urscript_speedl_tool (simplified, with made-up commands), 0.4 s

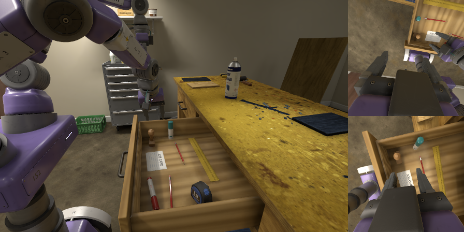R -84 286 676, 5 92 38, 99 -9 11, 55. L -137 90 825, 0 100 0, 15 0 -99, 94. Camera 1216, 0 39 92, 100 1 0

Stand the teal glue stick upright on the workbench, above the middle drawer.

right: speedl(in_tool([0.055, 0.121, 0.138, 0.17, 0.64, 0.03]), a=5)
right: rq_move(105)
left: speedl(in_tool([0.000, 0.000, 0.000, 0.00, 0.00, 0.00]), a=5)
left: rq_move(0)
